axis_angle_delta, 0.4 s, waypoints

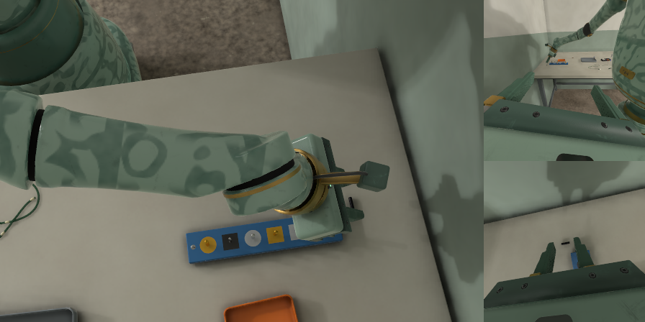R 486 -628 47, 57 -7 -82, -11 -99 1, 36. L 358 108 234, -7 -99 -8, -96 9 -26, 110. Camera 325 -744 658, 7 31 -95, 96 -27 -2

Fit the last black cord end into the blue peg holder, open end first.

right position: 1.3 -0.2 -3.3; rotation: 0.75 -0.32 -0.58 0.9
left position: 0.0 0.0 0.0
